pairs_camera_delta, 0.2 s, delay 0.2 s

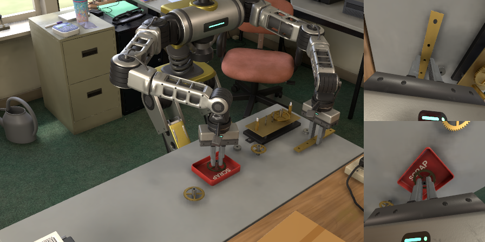R 105 121 1326, 0 84 54, -100 5 -8, 11. L 445 57 1466, 0 84 54, -62 -42 66, 22. Base. Camera 1634, 0 -84 -54

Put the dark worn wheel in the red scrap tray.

R: position x=+0 y=+1 z=+1 rotation rx=+0.0 ry=+0.1 rz=-0.1 grip=+13 | L: position x=+0 y=-1 z=+0 rotation rx=-0.1 ry=-0.1 rz=+0.0 grip=-22 | base forward=+0 left=+0 turn_left=+0.0
